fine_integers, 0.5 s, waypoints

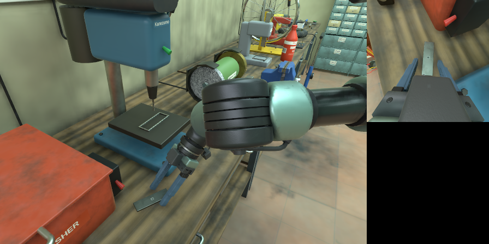R 444 -208 817, 60 19 -78, 30 -95 0, 52. Camera 482 207 1312, -20 -82 -54, -97 23 2
44374,-20812,81665,-28394,-4412,-9952,5200

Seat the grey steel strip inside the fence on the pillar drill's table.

44333,-20808,81698,-28397,-4413,-9951,0
